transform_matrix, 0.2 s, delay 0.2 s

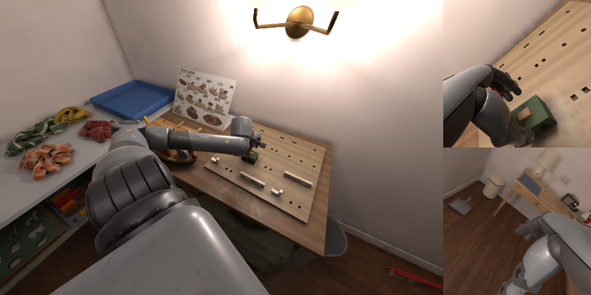R 422 -437 340, 0 0 -100, 36 -93 0, 96, tips 17 -13 122, 29 106 123, 6 107 125, -18 107 121. L 519 364 88, 1 0 -100, -95 -31 0, 61, tips 17 -8 124, 27 -86 125, 6 -85 124, -13 -40 67. Base. Head 52 46. Camera 100 63 613, 43 55 -72, 78 -62 0
right matrix: 0.932 0.364 -0.001 0.422 0.364 -0.931 0.003 -0.437 0.000 -0.003 -1.000 0.340; gripper: 0.096; thumb: 0.017 -0.013 0.122; index: 0.029 0.106 0.123; middle: 0.006 0.107 0.125; ring: -0.018 0.107 0.121
left matrix: 0.313 -0.950 0.006 0.519 -0.950 -0.313 -0.003 0.364 0.005 -0.005 -1.000 0.088; gripper: 0.061; thumb: 0.017 -0.008 0.124; index: 0.027 -0.086 0.125; middle: 0.006 -0.085 0.124; ring: -0.013 -0.040 0.067
base: 0.000 0.000 0.000
head: 0.899 0.799

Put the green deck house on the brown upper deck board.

right matrix: 0.932 0.364 -0.001 0.421 0.364 -0.932 0.003 -0.437 0.000 -0.003 -1.000 0.340
left matrix: 0.313 -0.950 -0.001 0.517 -0.950 -0.313 -0.010 0.363 0.010 0.004 -1.000 0.059; gripper: 0.051; thumb: 0.017 -0.014 0.124; index: 0.027 -0.081 0.125; middle: 0.006 -0.080 0.124
